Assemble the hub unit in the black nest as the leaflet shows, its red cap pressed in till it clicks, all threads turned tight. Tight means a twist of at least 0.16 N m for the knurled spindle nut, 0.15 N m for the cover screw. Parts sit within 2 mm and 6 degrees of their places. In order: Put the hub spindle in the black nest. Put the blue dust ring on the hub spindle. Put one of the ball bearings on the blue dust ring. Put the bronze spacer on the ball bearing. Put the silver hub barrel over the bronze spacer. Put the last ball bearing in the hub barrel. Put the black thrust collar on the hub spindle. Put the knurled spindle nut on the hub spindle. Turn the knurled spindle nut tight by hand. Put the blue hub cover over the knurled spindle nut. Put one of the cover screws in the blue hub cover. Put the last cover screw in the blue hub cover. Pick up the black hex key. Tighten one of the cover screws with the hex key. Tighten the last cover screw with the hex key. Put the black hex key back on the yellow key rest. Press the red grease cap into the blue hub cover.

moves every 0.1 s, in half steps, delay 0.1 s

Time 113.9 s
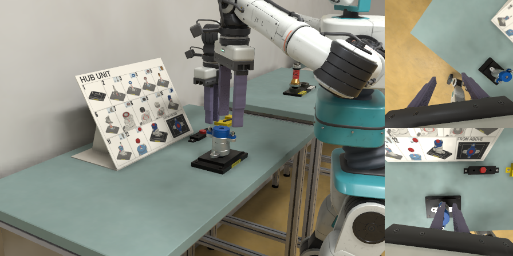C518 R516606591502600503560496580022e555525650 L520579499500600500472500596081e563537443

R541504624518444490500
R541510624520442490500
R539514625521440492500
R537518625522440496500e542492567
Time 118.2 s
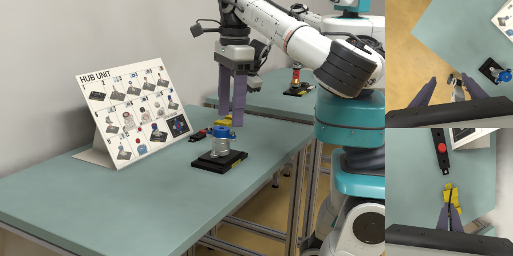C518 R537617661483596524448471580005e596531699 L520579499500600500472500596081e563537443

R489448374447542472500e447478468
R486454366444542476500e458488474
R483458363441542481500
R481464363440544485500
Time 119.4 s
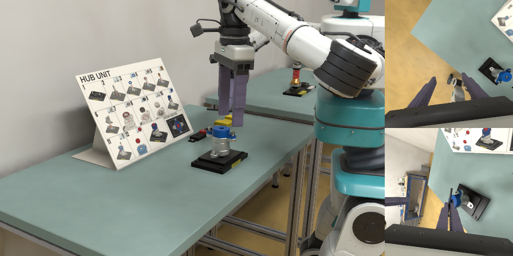C518 R521597576471556422519583553005e579541690 L520579499500600500472500596081e563537443

R494516458485508505500e470490471
R499518486494502501500e488502490
R500510498
hold
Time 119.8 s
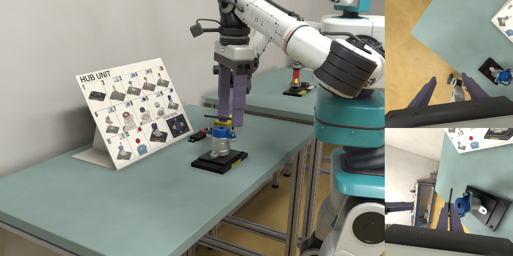C518 R520600571467550420519587546005e575540687 L520579499500600500472500596081e563537443

hold
hold
R502502500
R502506500e503514505
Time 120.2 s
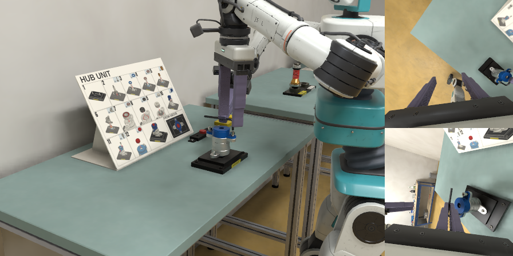C518 R520600571467550420519587546005e575540687 L520579499500600500472500596081e563537443

R500506500e503524504
R498506502e505522507
R500506500
R500506500
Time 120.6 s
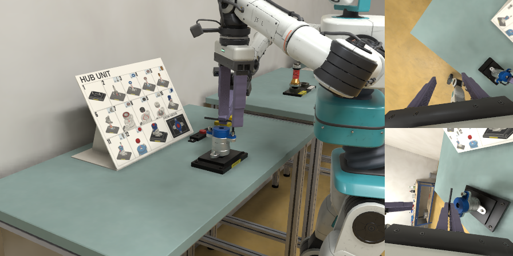C518 R520602571467550420519587546005e576544688 L520579499500600500472500596081e563537443

hold
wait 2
R500500500500500500514
hold
hold
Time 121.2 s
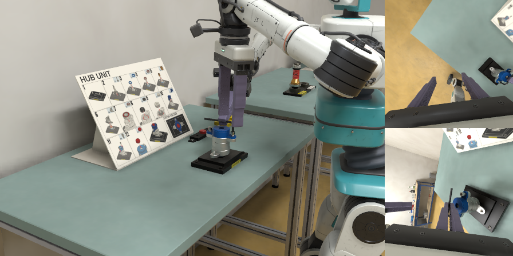C518 R520602571467550420519587546011e576544688 L520579499500600500472500596081e563537443

hold
hold
hold
R503496505
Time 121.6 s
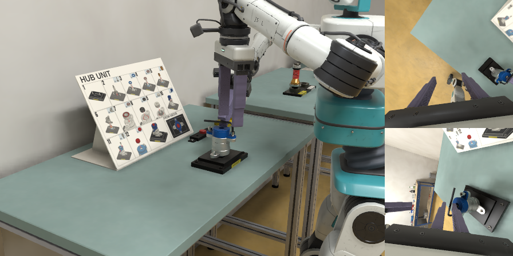C518 R520602571467550420519587546019e576544688 L520579499500600500472500596081e563537443

R508488519
R508480519510492498500e515498511 Le500500500
R507474505525476493500e487494488
R504472489540462488500e449472451
